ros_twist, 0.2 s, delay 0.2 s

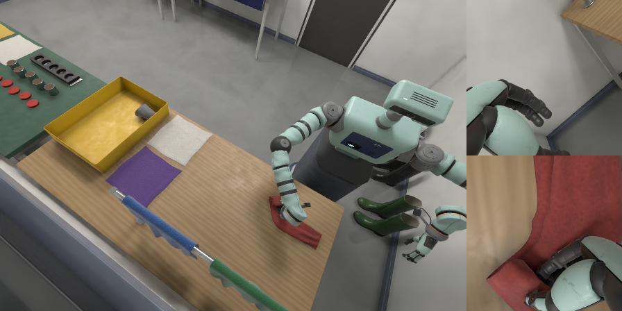R 504 -231 830, -73 -46 -51, 43 27 -86, 7, tips 13 29 105, 18 48 105, 4 49 105. L 493 270 972, 0 -1 -100, -100 0 0, 40, tips 13 -13 104, 18 -66 105, 3 -66 105. Base. Camera 968 -366 1832, -50 -17 -85, -46 88 10

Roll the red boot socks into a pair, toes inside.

right_twist: {linear: {x: 0.002, y: 0.003, z: 0.004}, angular: {x: 0.13, y: -0.21, z: 0.00}}
right_gripper: {position: 0.018}
right_thumb: {thumb_x: 0.000, thumb_y: -0.007, thumb_z: -0.001}
right_index: {index_x: 0.000, index_y: 0.012, index_z: -0.001}
right_middle: {middle_x: 0.000, middle_y: 0.015, middle_z: 0.000}
left_twist: {linear: {x: 0.000, y: 0.000, z: 0.000}, angular: {x: 0.00, y: 0.00, z: 0.00}}
left_gripper: {position: 0.040}
left_thumb: {thumb_x: 0.000, thumb_y: 0.000, thumb_z: 0.000}
left_index: {index_x: 0.000, index_y: 0.000, index_z: 0.000}
left_middle: {middle_x: 0.000, middle_y: 0.000, middle_z: 0.000}
cmd_vel: {linear: {x: 0.000, y: 0.000}, angular: {z: 0.00}}
